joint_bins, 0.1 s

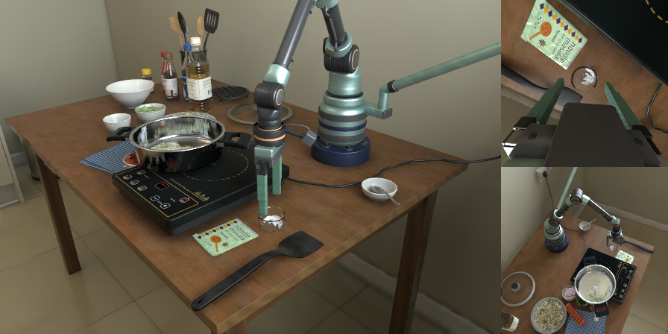R joints -18 32 103 45 80, 407 132 71, 0 0 -100, -88 -47 0, 80. Camera 948 721 556, -57 -69 -45, -76 65 -3

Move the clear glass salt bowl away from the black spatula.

128 128 128 128 128 254
